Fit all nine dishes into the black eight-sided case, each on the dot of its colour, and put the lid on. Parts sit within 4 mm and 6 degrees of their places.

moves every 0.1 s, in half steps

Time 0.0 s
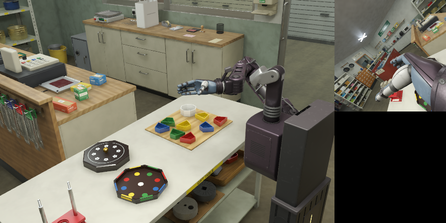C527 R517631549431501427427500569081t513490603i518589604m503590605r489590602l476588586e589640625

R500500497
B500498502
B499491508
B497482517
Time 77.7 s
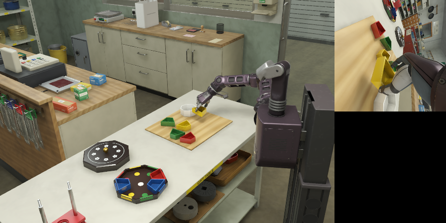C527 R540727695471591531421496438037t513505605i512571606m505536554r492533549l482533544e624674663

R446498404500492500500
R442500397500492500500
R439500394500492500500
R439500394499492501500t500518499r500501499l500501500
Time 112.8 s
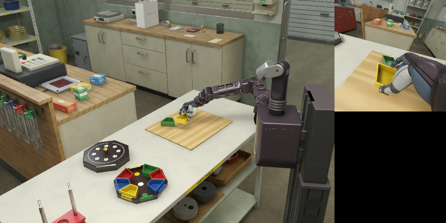C527 R515729677461587471436497577036t512505605i513572606m505536554r492534550l482534544e614680665

R461480435500506500500i501482498m500501499r500501498l500501498
R451494419500508500500
R444498407500512500500
R439498399501512501500e425546493
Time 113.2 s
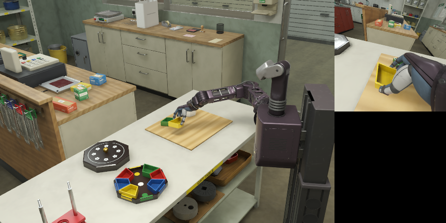C527 R504727661459587474442497581037t512505605i513572606m505537553r492535548l482535543e605687665

R439500399501512501500m500501499r499501499e417544487
R439500399500510500500
R438500398500510500500
R439500399500512500500e397534462
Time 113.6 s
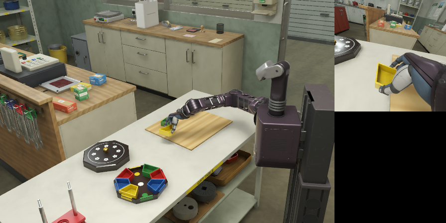C527 R491727640457587478448496585037t512505605i513572606m505538552r491535547l482535543e587697661

R441500398500512500500e397510459
R441500398500510500500e394468459
R441500398500510500500e394432456
R441498401500512500500e394414445
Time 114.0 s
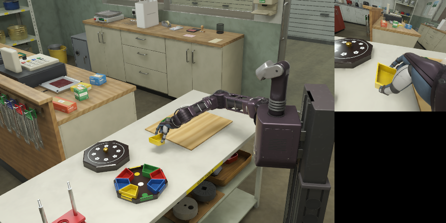C527 R479728620455587481455496589037t512505605i513572606m505538552r491535547l482535543e564692652

R441498401500512500500e397418428
R442498402500512500500e401430412
R444498401500510500500
R442500399500510500500
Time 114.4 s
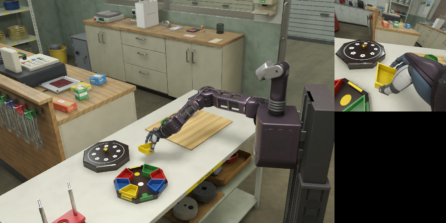C527 R466728600454587485463496593037t512505605i513572606m505538552r491535547l482535543e544679634

R442502399500512500500
R446506407500512500500
R455512418500508500500
R468518439500506500500
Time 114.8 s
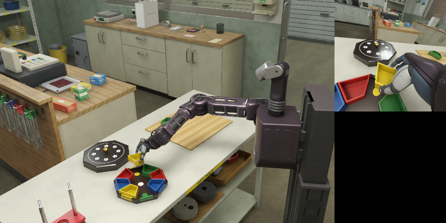C527 R456730584453588488469496595037t512505605i513572606m505538552r491535547l482535543e532679612

R477520460
R487516476501502501500t503518499i501482498r500501500
hold
hold
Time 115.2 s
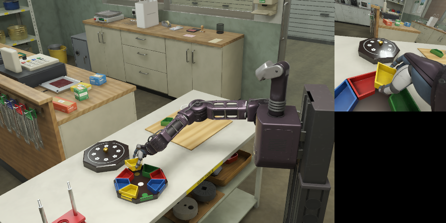C527 R453733578453588490471496596037t514505605i512571606m505538552r491536547l482535543e530682604

R503498500499500501500
Rt500519499e497452483
hold
hold
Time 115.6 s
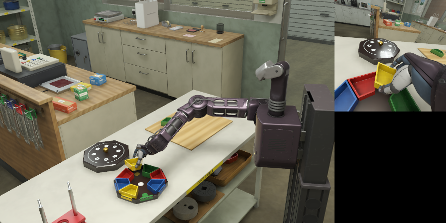C527 R453733578452587489471496596037t514505605i512571606m505538552r491536547l482535543e530676602

hold
hold
R501498499
R503502500501500499500
R504510504501498499500
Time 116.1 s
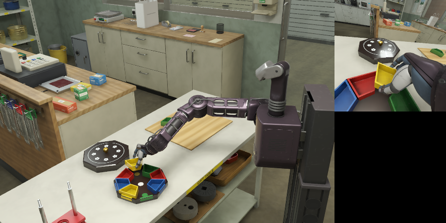C527 R453733578453587489471496596037t513505605i512571606m505538552r491536547l482535543e530676602

R504516504501496499500
R503518503
R503516497
R503512492t500519498
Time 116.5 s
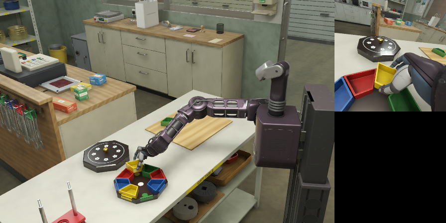C527 R453737579454588489469496595037t513505605i512571606m505538552r491536547l482535543e530678603

R504510490
R504512493
R503516497
R500520500
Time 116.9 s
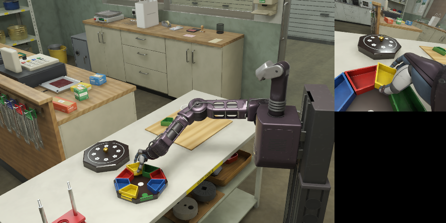C527 R454740578453588489469496595037t513505605i512571606m505538552r491536547l482535543e530680602

R501518501
R501514501
R501510501
R500504500500500500500
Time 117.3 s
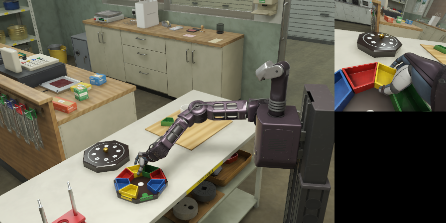C527 R453743578453588489469496595037t513505605i512571605m505538552r491536547l482535543e530682601

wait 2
Rt499515499i501487499
R500498500t500505500i501496500
R501496499t500499500i500501500
R501496499t500497500i500503500
R501490499t500496500i500505500
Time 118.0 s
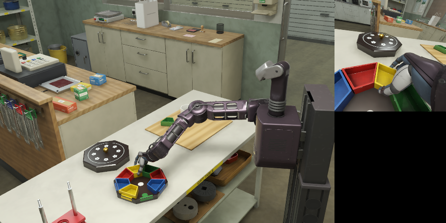C527 R453743578454588489470496595041t513502604i512573605m505538552r491536547l482535543e530682601

R501480499t500492500i500510500m500499504r500498502l500499503
R503458503t500494500i500508500m500499505r500499503
R506444508500502500500t500498500m500500505r500498506l501498505
R513440527500504500500m500500505l500500503e507452530
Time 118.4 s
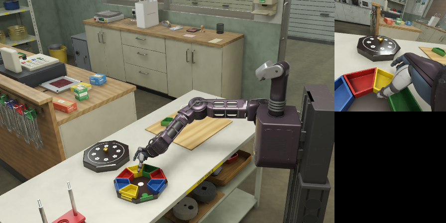C527 R454736580453588489470496595052t513495604i512582605m505537557r491535551l482534546e530678604

R521450544499506499500m500500505r500500503l500500503e513448541
R528468568499510499500t500501500m500499504r500500502l500500501e520446551
R534488585499512499500r500500502l500500501e524452555
R538496598499512499500e530466567
